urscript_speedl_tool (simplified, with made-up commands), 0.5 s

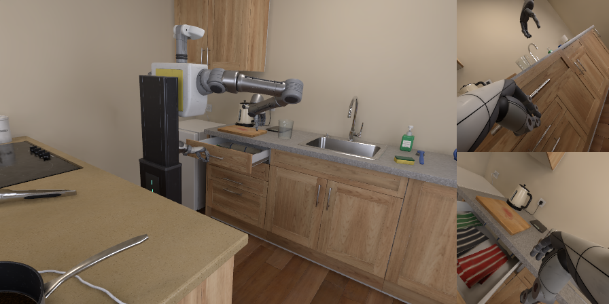R 218 346 1835, 6 98 16, 35 -18 92, 71, tips 11 7 134, 25 94 136, 7 95 135, -11 95 131. L -135 633 1915, 51 84 18, -79 55 -27, 0, tips 17 -44 134, 25 -55 135, 6 -54 135, -11 -52 130. Base. Camera 1400, 1 28 96, 100 -4 0

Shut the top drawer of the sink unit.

right: speedl(in_tool([0.000, 0.000, 0.000, 0.00, 0.00, 0.00]), a=5)
right: rq_move(79)
right: set_thumb([0.000, 0.000, 0.000])
right: set_index([0.000, 0.000, 0.000])
right: set_middle([0.000, 0.000, 0.000])
right: set_ring([0.000, 0.000, 0.000])
left: speedl(in_tool([-0.031, -0.047, 0.031, 0.02, -0.08, -0.12]), a=5)
left: rq_move(255)
left: set_thumb([0.000, 0.000, 0.000])
left: set_index([0.000, 0.000, 0.000])
left: set_middle([0.000, 0.000, 0.000])
left: set_ring([0.000, 0.000, 0.000])
set_base([0.000, 0.000, 0.000])
